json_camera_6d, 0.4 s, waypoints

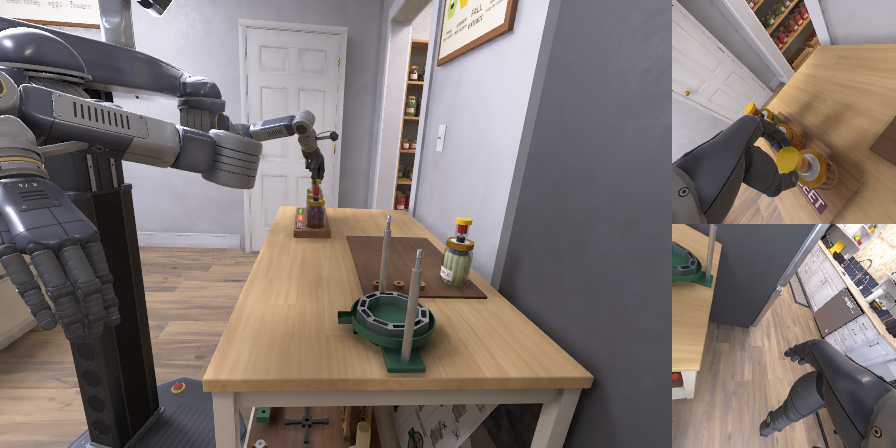R -289 86 353, -5 96 28, 87 18 -46, 96, tips 15 -12 123, 21 106 124, 4 106 125, -13 107 122, -28 104 102. L -76 -174 1236, -5 96 28, -25 26 -93, 34, tips 15 -21 124, 24 -70 125, 6 -70 125, -11 -42 56, -22 -42 51. Base. Camera 406, 5 -96 -28
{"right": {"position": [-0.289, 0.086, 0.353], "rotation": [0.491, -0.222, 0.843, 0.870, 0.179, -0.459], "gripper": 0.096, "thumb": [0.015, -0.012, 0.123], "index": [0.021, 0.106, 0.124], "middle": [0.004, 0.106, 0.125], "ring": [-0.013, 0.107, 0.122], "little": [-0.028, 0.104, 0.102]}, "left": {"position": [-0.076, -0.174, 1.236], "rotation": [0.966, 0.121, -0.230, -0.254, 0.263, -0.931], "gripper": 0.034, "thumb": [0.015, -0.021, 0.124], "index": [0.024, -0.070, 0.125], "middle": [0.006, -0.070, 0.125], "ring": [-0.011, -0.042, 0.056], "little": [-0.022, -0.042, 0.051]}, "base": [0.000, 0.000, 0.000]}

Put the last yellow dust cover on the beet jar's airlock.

{"right": {"position": [-0.290, 0.086, 0.353], "rotation": [0.491, -0.222, 0.843, 0.870, 0.179, -0.459], "gripper": 0.096, "thumb": [0.015, -0.012, 0.123], "index": [0.021, 0.106, 0.124], "middle": [0.004, 0.106, 0.125], "ring": [-0.013, 0.107, 0.122], "little": [-0.028, 0.104, 0.102]}, "left": {"position": [-0.076, -0.171, 1.236], "rotation": [0.966, 0.121, -0.230, -0.255, 0.263, -0.931], "gripper": 0.019, "thumb": [0.017, -0.042, 0.120], "index": [0.023, -0.059, 0.123], "middle": [0.006, -0.059, 0.122], "ring": [-0.011, -0.043, 0.056], "little": [-0.022, -0.042, 0.051]}, "base": [0.000, 0.000, 0.000]}
